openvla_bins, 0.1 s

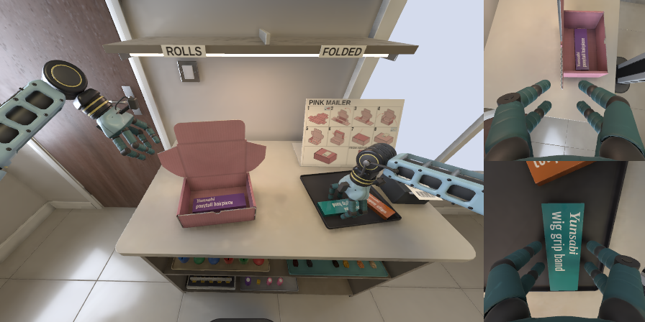R 357 158 574, 0 75 66, 13 65 -75, 64, tips 19 -40 131, 19 40 131, -19 40 131, -19 -40 131. L -285 -41 494, 50 62 61, 12 64 -76, 39, tips 18 28 131, 19 -28 131, -19 -28 131, -19 28 131. Base. Head 0 41. Camera 524, 0 -75 -66

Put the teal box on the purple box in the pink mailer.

128 128 128 128 128 128 146 128 128 128 128 128 128 128 128 128 128 128 128 128 128 128 128 128 128 88 128 128 128 128 128 128 128 128 128 128 128 128 128 128 128 128 128
